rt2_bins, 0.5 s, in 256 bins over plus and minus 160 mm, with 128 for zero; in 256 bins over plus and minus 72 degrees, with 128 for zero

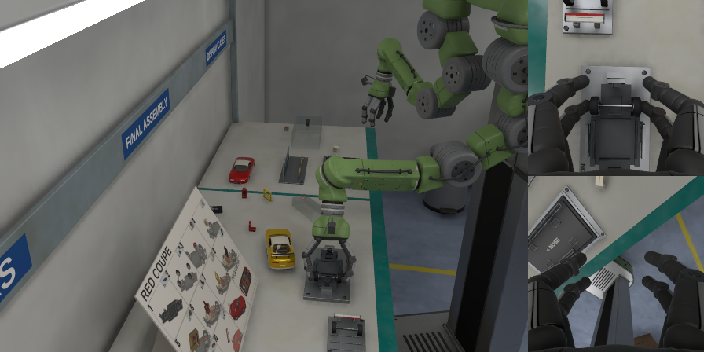R 162 -474 160, 10 -1 -100, -79 -60 -7, 72, tips 18 -44 147, 18 44 146, -18 44 146, -18 -44 146. L 518 280 44, 13 45 -88, 96 -28 0, 65, tips 18 40 146, 18 -41 146, -18 -41 146, -18 41 147. Base. Camera 830 1385 875, -12 -89 -44, -99 14 0

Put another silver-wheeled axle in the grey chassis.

0 128 128 128 128 128 128 109 128 128 128 128 128 128 128 128 128 128 128 128 128 128 128 128 128 128 90 128 133 128 128 124 128 128 120 128 128 135 128 128 128 128
